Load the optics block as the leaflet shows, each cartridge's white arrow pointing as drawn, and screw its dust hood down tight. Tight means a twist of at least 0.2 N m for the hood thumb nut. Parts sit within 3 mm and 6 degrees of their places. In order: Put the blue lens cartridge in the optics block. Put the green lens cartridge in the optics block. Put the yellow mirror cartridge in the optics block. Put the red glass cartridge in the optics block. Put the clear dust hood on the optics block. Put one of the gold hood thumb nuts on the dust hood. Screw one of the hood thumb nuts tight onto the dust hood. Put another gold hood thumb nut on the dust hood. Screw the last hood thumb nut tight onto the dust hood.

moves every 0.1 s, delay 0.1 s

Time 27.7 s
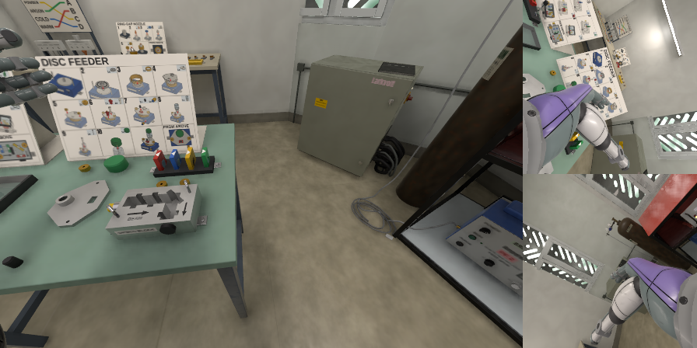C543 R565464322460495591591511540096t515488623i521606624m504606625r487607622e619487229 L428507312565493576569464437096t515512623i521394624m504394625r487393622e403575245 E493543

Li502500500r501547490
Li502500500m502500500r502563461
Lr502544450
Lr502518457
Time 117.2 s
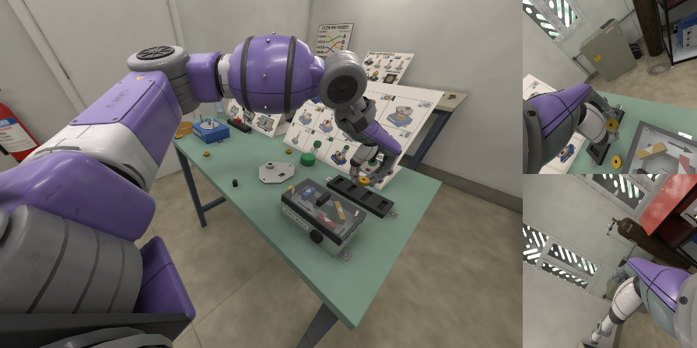C537 R616466226554495584584511446096t515488623i521606624m504606625r487607622e568489130 L559558325499600501400499495018t515471624i524439625m506438625r490457555e461512334 E549537

L504506508499544500500
L504514507500539499500
L503523505500529500500
L501531503500515500500t502486496
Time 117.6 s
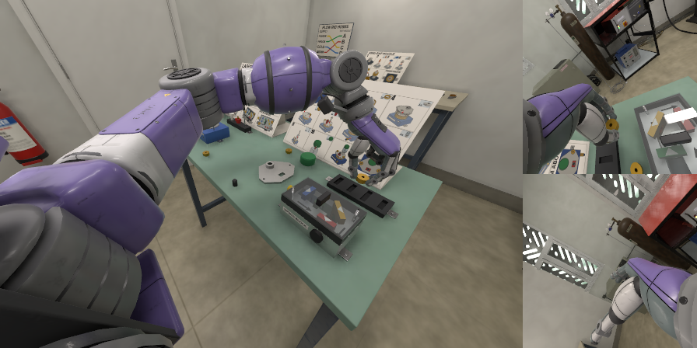C537 R616466226554495584584511446096t515488623i521606624m504606625r487607622e568489130 L560559328500600500417500556018t515471624i524439625m506438625r490457555e471520335 E549537

L500534501501504500500
L500535500e501511501
L500533500e499510500
L500530500500500500500e501511500
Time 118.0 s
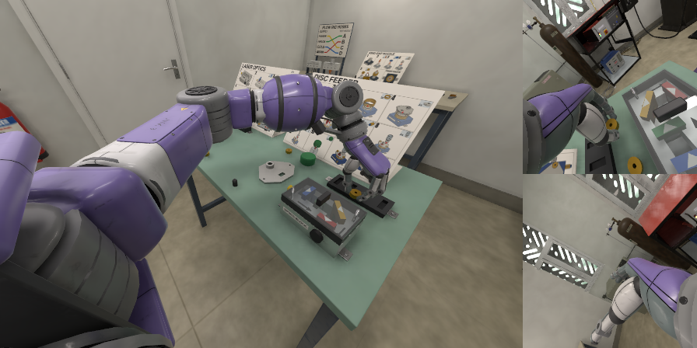C537 R616466226554495584584511446096t515488623i521606624m504606625r487607622e568489130 L561574329500600500430500572018t516471624i524439625m506438625r490457555e475526335 E549537

L500523501
L500516500
L500508500
hold
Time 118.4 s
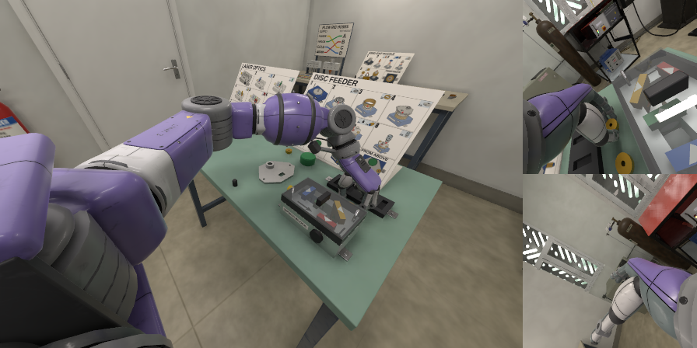C537 R616466226554495584584511446096t515488623i521606624m504606625r487607622e568489130 L561585329500600500430500572018t516471624i524439625m506438625r490457555e475531335 E549537

hold
Lt501490497i499506498m500504498
Lt500497499i500502499m500501499
Lt500501500i500499500m500499500
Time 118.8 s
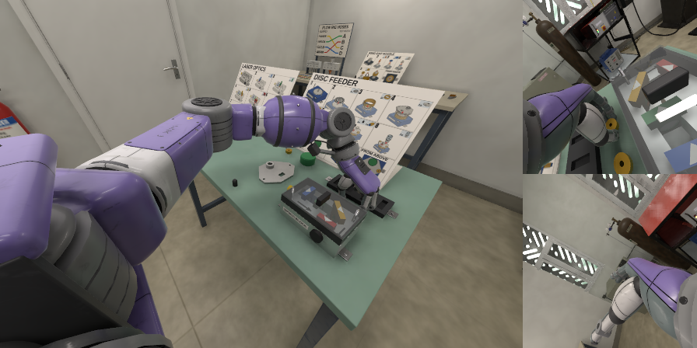C537 R616466226554495584584511446096t515488623i521606624m504606625r487607622e568489130 L561586329500600500430500572018t516471624i524438625m506438625r490457555e475531335 E549537

Lt500501500m500499500
Lt500502500i500498500m500498500
Lt500502500i500497500m500498500
Lt500505500i500493500m500494500r500501502
Lt500508500i500490500m500491500r500501505
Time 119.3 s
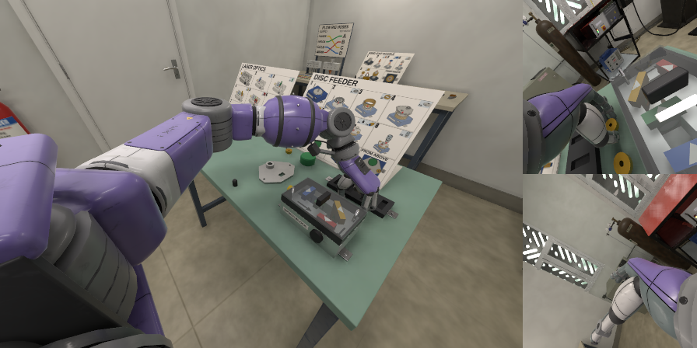C537 R616466226554495584584511446096t515488623i521606624m504606625r487607622e568489130 L561586329500600500430500572024t515474624i524436625m506435625r490457555e475531335 E549537

Lt500506500r500501505
Lm501495500r500501505
Li499498500r500501505
Lr500501505
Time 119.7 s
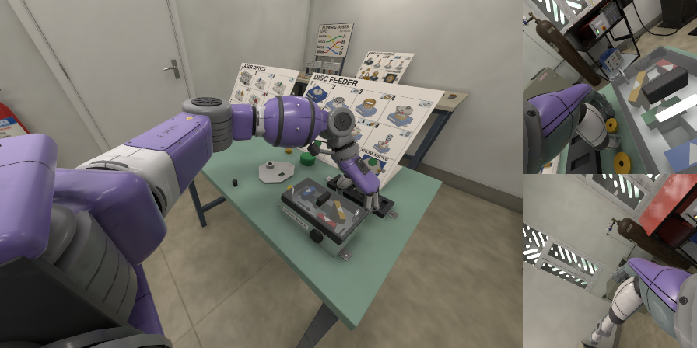C537 R616466226554495584584511446096t515488623i521606624m504606625r487607622e568489130 L561586329500600500430500572040t515481624i524426625m506427625r490458561e475531335 E549537

Lr500501503
Lr500501502
L500498500
L500489500
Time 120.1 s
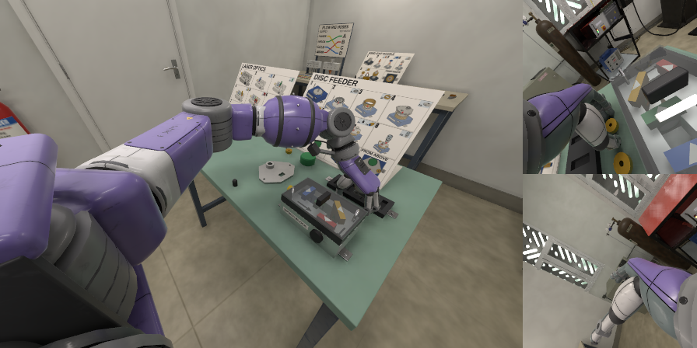C537 R616466226554495584584511446096t515488623i521606624m504606625r487607622e568489130 L561586329500600500430500572041t515481624i523426625m507426625r490460566e475531335 E549537

L499479501
L491474510
L483475519
L478486525
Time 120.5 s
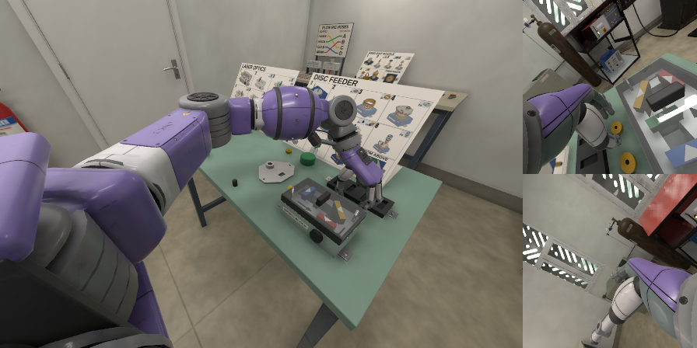C537 R616466226554495584584511446096t515488623i521606624m504606625r487607622e568489130 L559578331500600501430500572041t515481624i523426625m507426625r490460566e473529335 E549537

L478498525e486497501
L486505516
L494507507
L499506502
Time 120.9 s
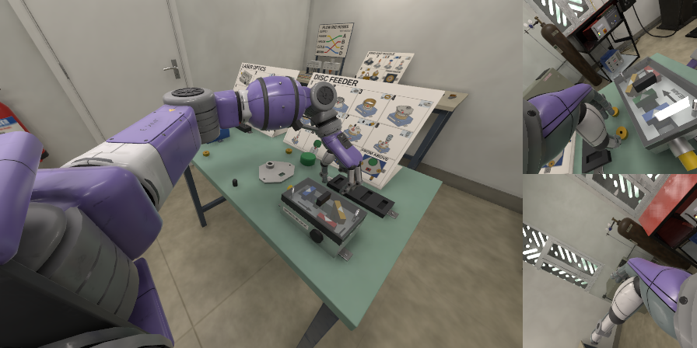C537 R616466226554495584584511446096t515488623i521606624m504606625r487607622e568489130 L551575340501600500430500572041t515481624i523426625m507426625r490460566e468527335 E549537

hold
hold
hold
hold
L501507499
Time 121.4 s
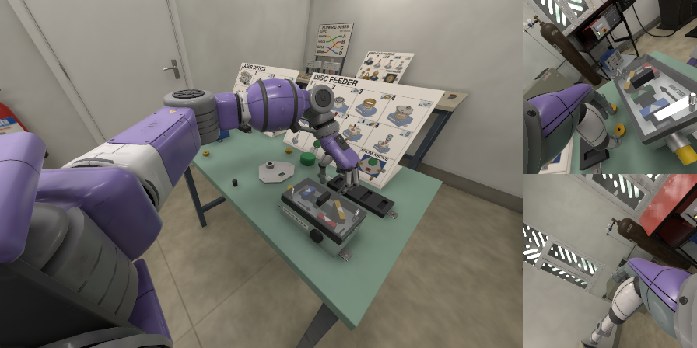C537 R616466226554495584584511446096t515488623i521606624m504606625r487607622e568489130 L551577341500600500430500572041t515481624i523426625m507426625r490460566e468528336 E549537

L501513499
L501516499
L500515500
L500513500
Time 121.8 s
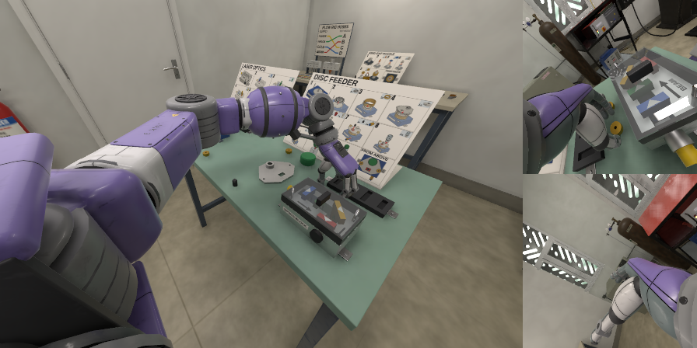C537 R616466226554495584584511446096t515488623i521606624m504606625r487607622e568489130 L551582340500600500430500572041t515481624i523426625m507426625r490460566e468530335 E549537

L500509500
L500504500
L500501500
hold
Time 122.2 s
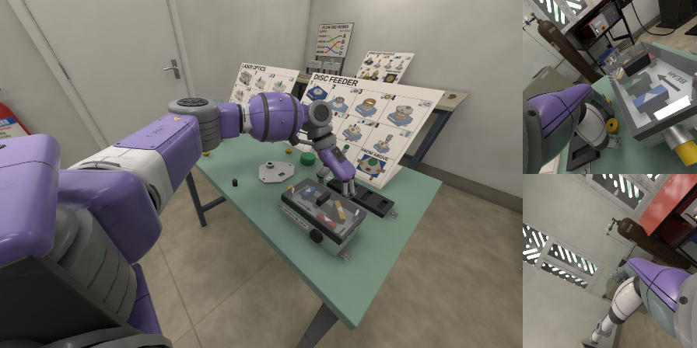C537 R616466226554495584584511446096t515488623i521606624m504606625r487607622e568489130 L551585341500600500430500572041t515481624i523426625m507426625r490460566e468532335 E549537

hold
Lt500495500i500505500m500504500
hold
Li500505500m500504500
Lt500496500i500505500m500504500
Li500505500m500504500
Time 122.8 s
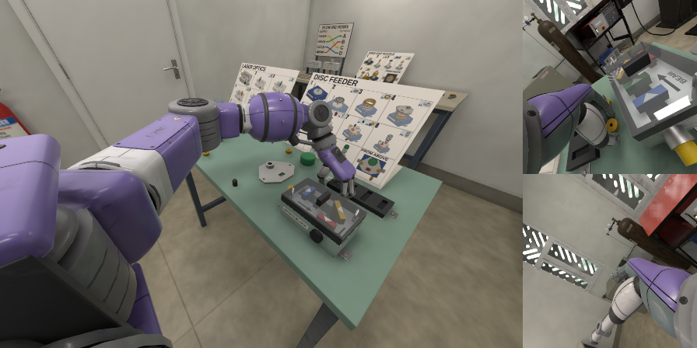C537 R616466226554495584584511446096t515488623i521606624m504606625r487607622e568489130 L551585341500600500430500572032t515477624i523430625m506430625r490460566e468532335 E549537

Lt500496500i500505500m500504500
Lt500496500i500505500m500504500
Lt500496500i500505500m500504500
Lt500501500i500501500m500504500
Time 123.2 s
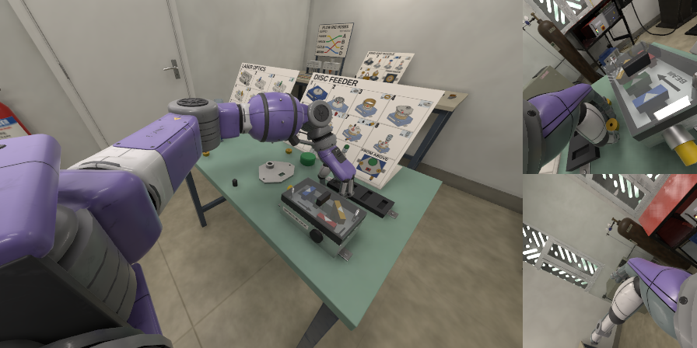C537 R616466226554495584584511446096t515488623i521606624m504606625r487607622e568489130 L551585341500600500430500572023t515473624i523436626m506435625r490460566e468532335 E549537

Lm500504501
Lt500495499i500503499m500501500
Lt501488498i500506499m500502499r500499498
Lt501489498m500501498r500500497
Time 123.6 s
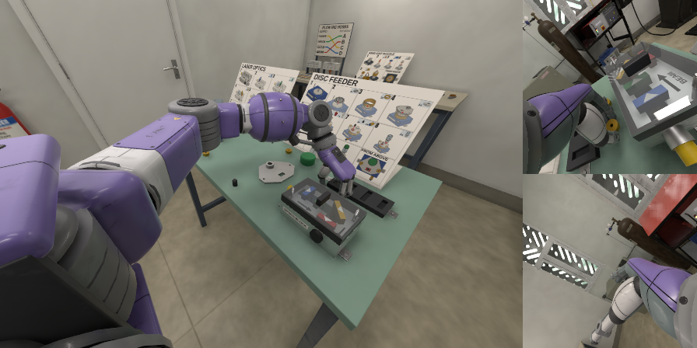C537 R616466226554495584584511446096t515488623i521606624m504606625r487607622e568489130 L551585341500600500430500572021t515473624i524438626m507437626r490460566e468532335 E549537

Lt501490497i499506498m500503498r500500497
Lt501490497m499504498r500500497
L500501500i498507498r500500497
Lr500500497
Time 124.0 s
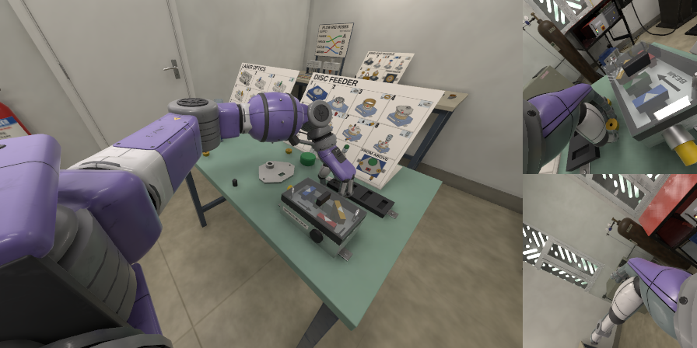C537 R616466226554495584584511446096t515488623i521606624m504606625r487607622e568489130 L551585341500600500430500572019t515471624i524438626m506437625r490460563e468532335 E549537

Lt502489498r500500497
Lr500499497
Lr500499497
hold
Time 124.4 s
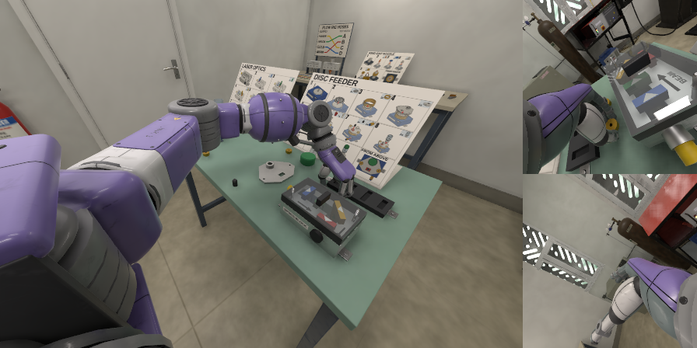C537 R616466226554495584584511446096t515488623i521606624m504606625r487607622e568489130 L551586341500600500430500572019t514471624i524438626m506437625r490459558e468532335 E549537

Lt502488497r500499498
L500496500i499508497m500504498
L500487500m500505498r500499499
L500474500r500499500
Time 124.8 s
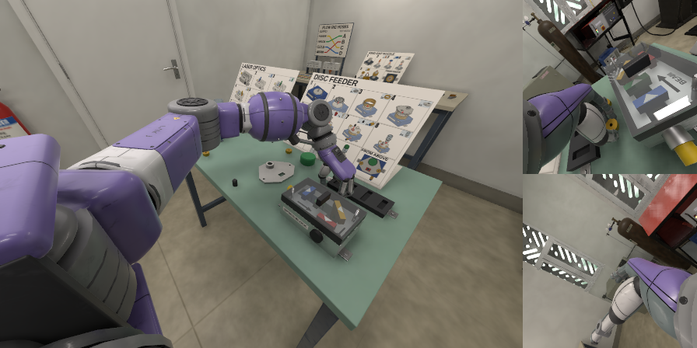C537 R616466226554495584584511446096t515488623i521606624m504606625r487607622e568489130 L551584341500600500430500572019t514471624i524438626m506437624r490458556e468532335 E549537

L500464500t503487497e500483500
L500458499500498501500t503487496e501481500
L501456498500494501500t503486496e497481499
L501462494500483500500i498508498e485484499
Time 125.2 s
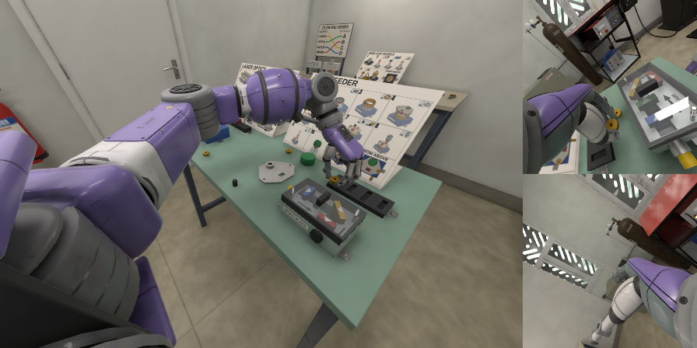C537 R616466226554495584584511446096t515488623i521606624m504606625r487607622e568489130 L551568340500600500428499570019t515471624i524438625m506438624r490457556e468525335 E549537

Re499499500 L500473490500468500500i498509497e472485498
L500485487499458500500e467487497
L501494486499456499500
L501499486500457499500
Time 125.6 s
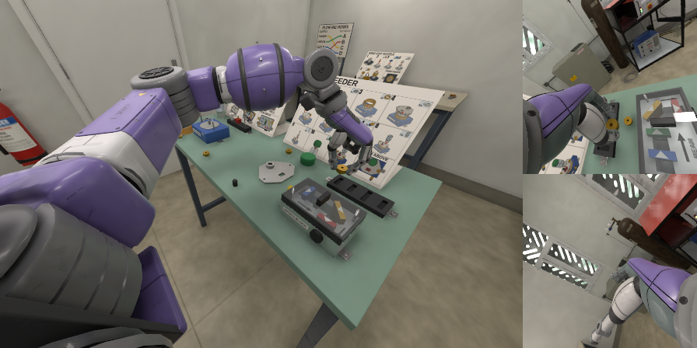C537 R616466226554495584584511446096t515488623i521606624m504606625r487607622e568489130 L551558336499600500404499527019t515471624i524438625m506438624r490457556e458519335 E549537

L501500486500458500500
L501499486499458500500
L502499486499456500500e513485499
L502500486500454500500e525483499
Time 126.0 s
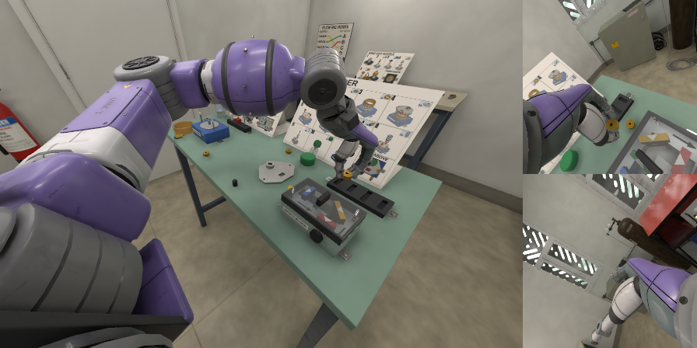C537 R616466226554495584584511446096t515488623i521606624m504606625r487607622e568489130 L552558330499600500407499464019t515471624i524438625m506438624r490457556e454515334 E549537

L502500486501452500500e536482498
L502500485500452500500e546482495
L502500484500450500500e553481491
L501500485500451501500e553484488
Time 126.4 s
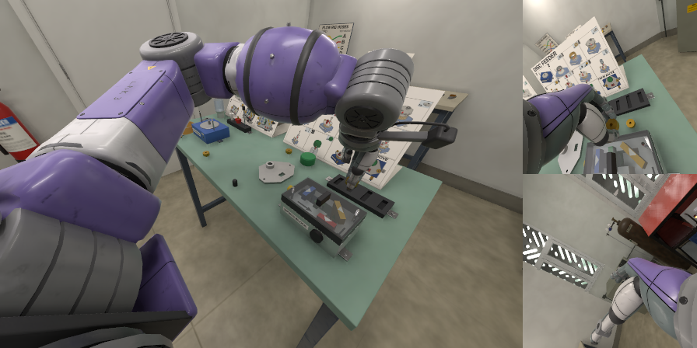C537 R616466226554495584584511446096t515488623i521606624m504606625r487607622e568489130 L552558324500600500445500416019t515471624i524438625m506438624r490457556e468507333 E549537

L501500484500450501500e554485483
L502500484500451501500e550480477
L501500484500451501500e545474471
L501500484500451501500e539478471
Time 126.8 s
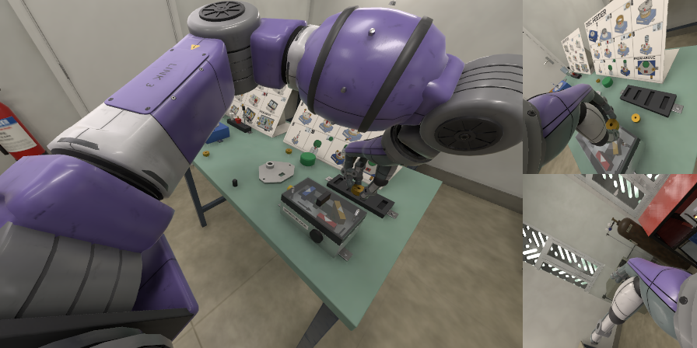C537 R616466226555495584584511446096t515488623i521606624m504606625r487607622e568489130 L553558317501600500525500403019t515471624i524438625m506438624r490457556e490500326 E549537

L501503486500457501500t501486496e532484474
L501508489499464501500e524493481
L501510493499477500500
L500511497499490500500
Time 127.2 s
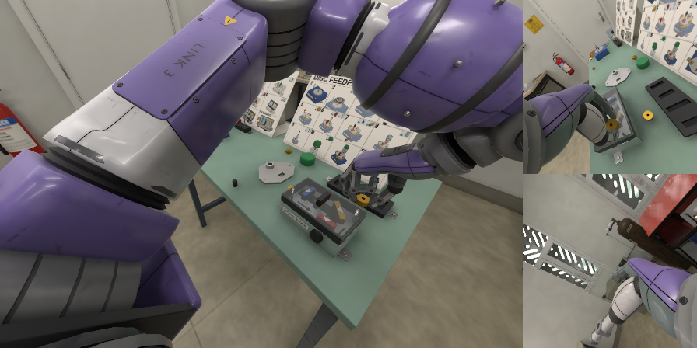C537 R616466226554495584584511446096t515488623i521606624m504606625r487607622e568489130 L553560311500600500576500435019t515471624i524438625m506437624r490457556e504493315 E549537

L500507499
hold
L500500500
hold
hold
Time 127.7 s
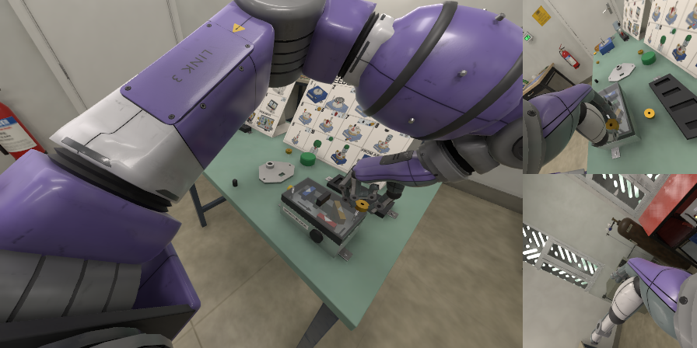C537 R616466226554495584584511446096t515488623i521606624m504606625r487607622e568489130 L553563311500600500578500438019t514471624i524438625m506437624r490457556e506494315 E549537

L500501501
hold
L500502501
L500503501
L499503500
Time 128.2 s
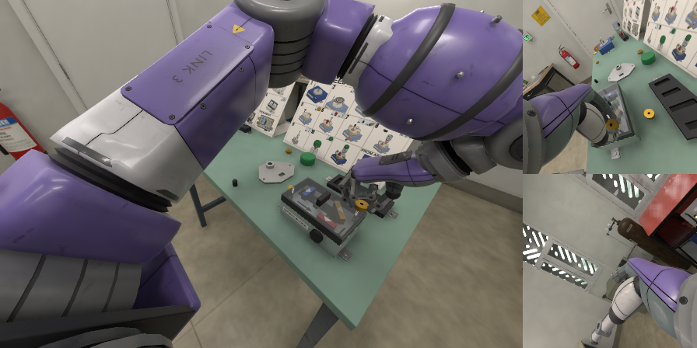C537 R616466226554495584584511446096t515488623i521606624m504606625r487607622e568489130 L554563311500600500578500438019t514471624i524438625m506437624r490457556e506495315 E549537

L499503500
L500503500
L500503500
hold
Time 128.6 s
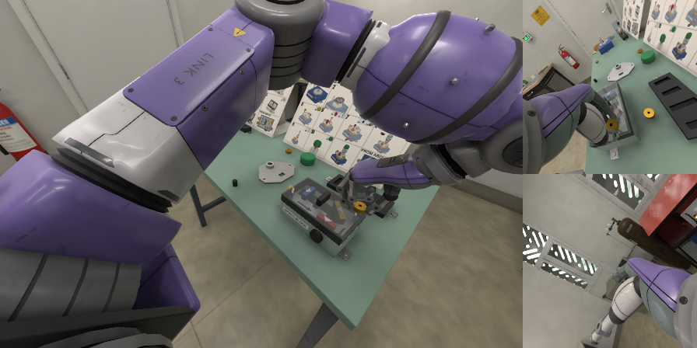C537 R616466226554495584584511446096t515488623i521606624m504606625r487607622e568489130 L553565311500600500578500438018t514471624i524438625m506437624r490457556e506495316 E549537

hold
hold
L501502500
L501504500
L500504500
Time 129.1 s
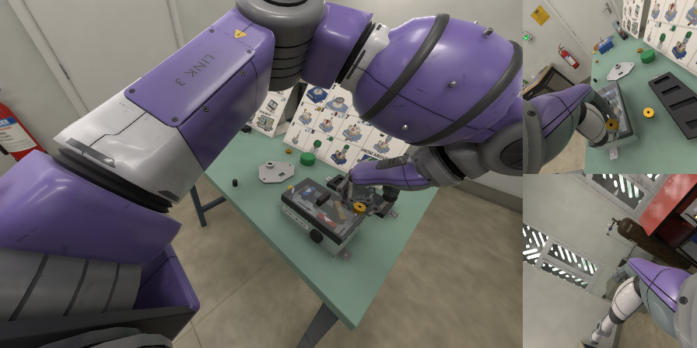C537 R616466226554495584584511446096t515488623i521606624m504606625r487607622e568489130 L553566311500600500578500438018t514471624i524438625m506437624r490457556e506496316 E549537

L500504500
hold
hold
hold
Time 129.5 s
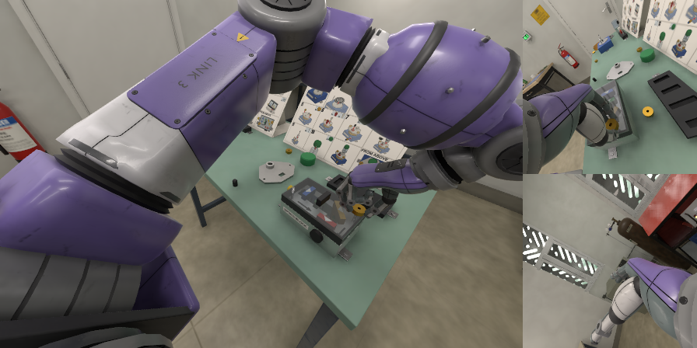C537 R616466226554495584584511446096t515488623i521606624m504606625r487607622e568489130 L553567311500600500578500438018t514471624i524438625m506437624r490457556e507497316 E549537

L500501500501514500500t504484495i498511496
L500501500501529501500m501505498
L500501500500542501500i498511497e482491507
L500501500500551500500t503483495
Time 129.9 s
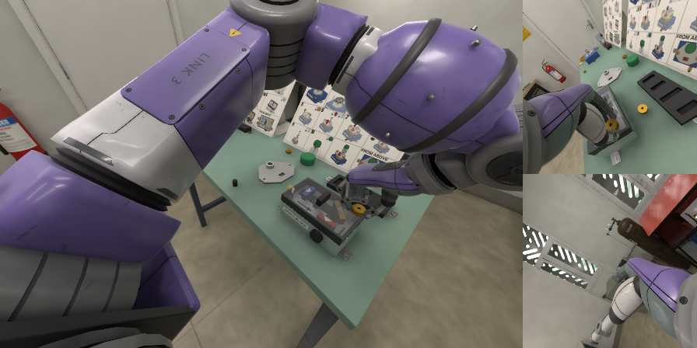C537 R616466226554495584584511446096t515488623i521606624m504606625r487607622e568489130 L553567311499600501557501418018t515471624i523438625m506437624r490457556e505495317 E549537

L500501500500555500500
L500501500499555500500e458513525
L500501500499555500500e452526529
L500501500500555500500
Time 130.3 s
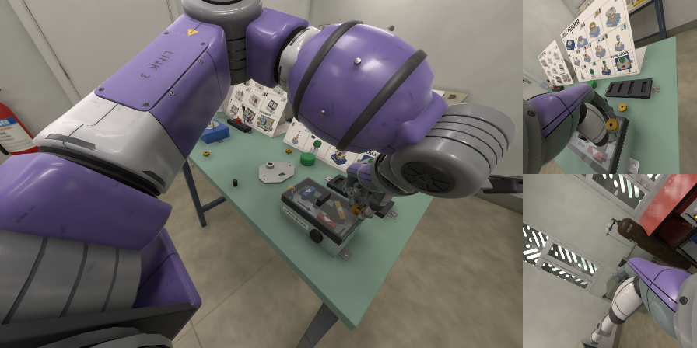C537 R616466226554495584584511446096t515488623i521606624m504606625r487607622e568489130 L553567311500600500478500402019t515471624i523438626m507437624r490457556e490495324 E549537

L500501500500555500500
L499501500500555500500e447519512
L499501500499552500500
L499501500499546500500e468512503
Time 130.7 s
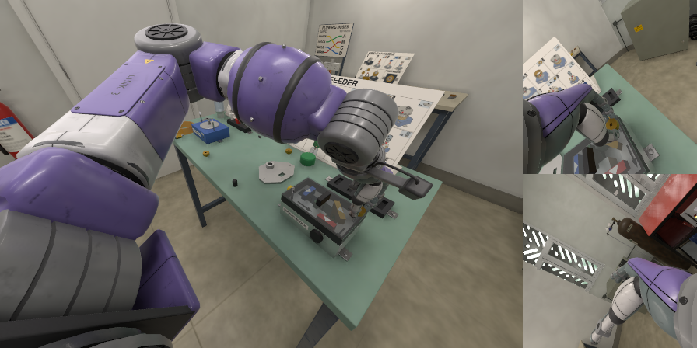C537 R616466226554495584584511446096t515488623i521606624m504606625r487607622e568489130 L553567311499600501414500450019t516471624i523438626m507437624r490457556e468505332 E549537

L499502500499544500500
L499501500499542500500
L500501500499541500500e497518504
L500501501499543500500e507523505
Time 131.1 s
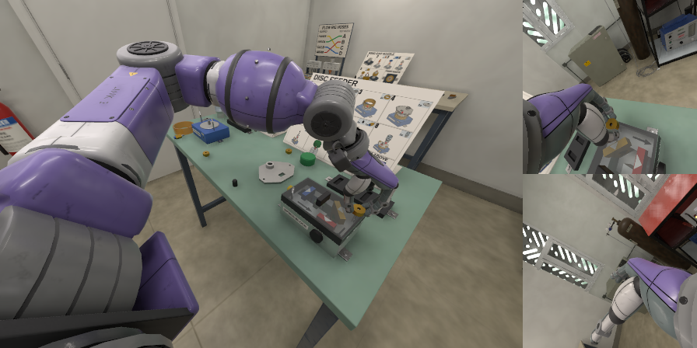C537 R616466226554495584584511446096t515488623i521606624m504606625r487607622e568489130 L553567311500600501401499513019t516470624i523438626m507437625r490457556e458510333 E549537

L499501501499545501500
L499501501499548501500t501484495
L500501501499552501500
L500501500499555501500e545508498
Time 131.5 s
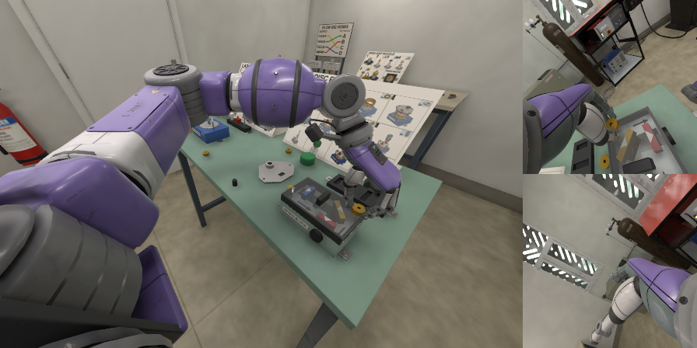C537 R616466226554495584584511446096t515488623i521606624m504606625r487607622e568489130 L553567311500600501432499573019t516470624i523437626m507437625r490457556e464518335 E549537

L500501500500556501500
L500501500500556501500
L500501501500556501500e552501486
L500501501500556501500
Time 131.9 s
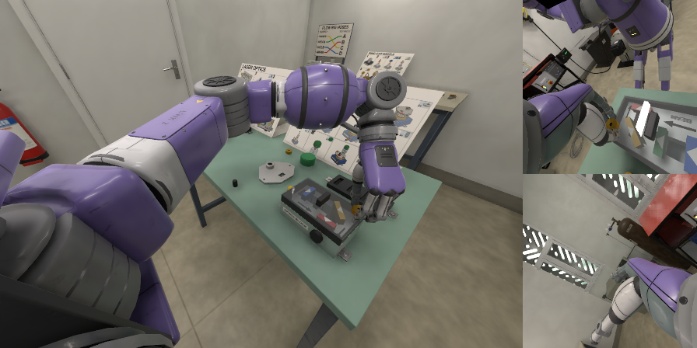C537 R616466226554495584584511446096t515488623i521606624m504606625r487607622e568489130 L553567311501600500509500600019t515470624i523437626m507436625r490457556e484522333 E549537

L500501500501555501500e544490481
Re500502500 L500501500501555501500e536477479
L501501500501555501500e529468477
L500500500501552501500e523470479
